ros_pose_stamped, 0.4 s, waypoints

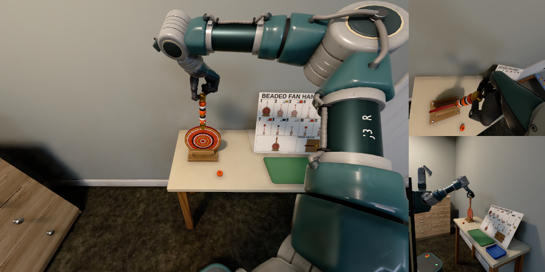R 558 -231 314, 0 1 -100, 43 -90 -1, 11, tips 17 28 106, 17 65 108, 6 44 69, -10 40 61, -21 39 55. Base. Head -25 42. Camera 129 -38 554, 67 -31 -67, -42 -91 0
pose: {position: {x: 0.5578, y: -0.2305, z: 0.3142}, orientation: {x: -0.975, y: -0.221, z: 0.002, w: 0.003}}
gripper: {position: 0.0114}
thumb: {thumb_x: 0.0172, thumb_y: 0.0282, thumb_z: 0.1060}
index: {index_x: 0.0173, index_y: 0.0655, index_z: 0.1082}
middle: {middle_x: 0.0063, middle_y: 0.0437, middle_z: 0.0688}
ring: {ring_x: -0.0101, ring_y: 0.0399, ring_z: 0.0612}
little: {little_x: -0.0208, little_y: 0.0393, little_z: 0.0554}
base: {forward: 0.0000, left: 0.0000, turn_left: 0.000}
head: {pan: -0.437, tilt: 0.732}

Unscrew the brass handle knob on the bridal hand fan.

pose: {position: {x: 0.5596, y: -0.2315, z: 0.3148}, orientation: {x: -0.770, y: -0.638, z: -0.003, w: 0.001}}
gripper: {position: 0.0000}
thumb: {thumb_x: 0.0174, thumb_y: 0.0341, thumb_z: 0.1038}
index: {index_x: 0.0186, index_y: 0.0564, index_z: 0.1045}
middle: {middle_x: 0.0063, middle_y: 0.0437, middle_z: 0.0649}
ring: {ring_x: -0.0100, ring_y: 0.0404, ring_z: 0.0580}
little: {little_x: -0.0207, little_y: 0.0393, little_z: 0.0528}
base: {forward: 0.0000, left: 0.0001, turn_left: 0.000}
head: {pan: -0.435, tilt: 0.733}
